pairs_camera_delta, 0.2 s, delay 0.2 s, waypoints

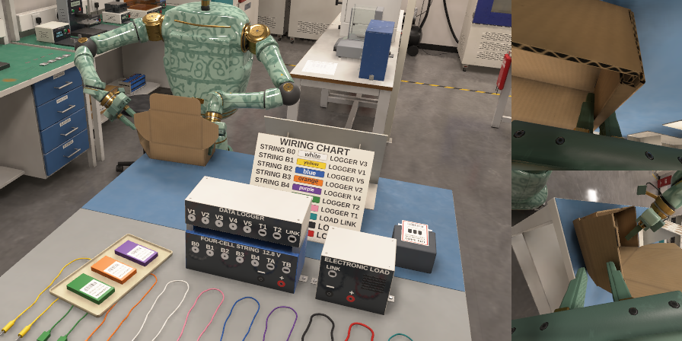R -477 -188 1978, 74 65 18, 65 -61 -45, 31. L -190 -73 1949, -16 98 -13, 98 14 -14, 9. Base. Camera 893, 5 -88 -46

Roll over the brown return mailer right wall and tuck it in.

R: position x=+53 y=+12 z=-4 rotation rx=+0.5 ry=-1.1 rz=+2.3 grip=+26 | L: position x=+1 y=+1 z=+0 rotation rx=-0.1 ry=-0.1 rz=-0.1 grip=-9 | base forward=+0 left=+0 turn_left=+0.0
